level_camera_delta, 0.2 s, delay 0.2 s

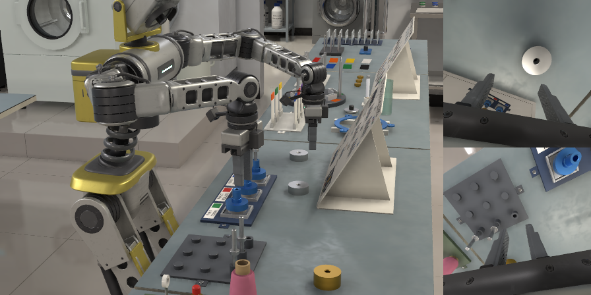R 34 577 1484, 0 100 1, 47 -1 88, 30. L 254 680 2034, 0 100 0, 7 0 100, 76. Base. Camera 1567, -1 32 95, 100 2 0

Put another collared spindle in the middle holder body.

R492523425499500500500 L500500500 B500500500
